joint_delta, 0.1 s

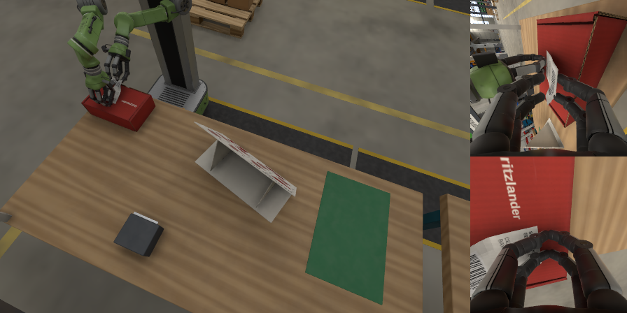R joints -32 49 23 27 27 -108 69, 648 112 898, 22 0 -98, 98 -5 22, 0, tips 19 -4 144, 18 5 146, -18 5 145, -18 -4 145. L joints -25 -63 91 73 -22 -61 57, 534 108 937, 85 14 -50, -51 1 -86, 16, tips 18 18 146, 18 -14 147, -18 -13 146, -18 17 146. Torso joints 667. Base. Camera 1092 861 1716, -44 -12 -89, -35 94 4

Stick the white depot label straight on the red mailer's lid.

R500506488494495506497500t500520488i500466476m500466477r500532479 L506503500497504504493499i500500500m500500500r500500500 B500500500
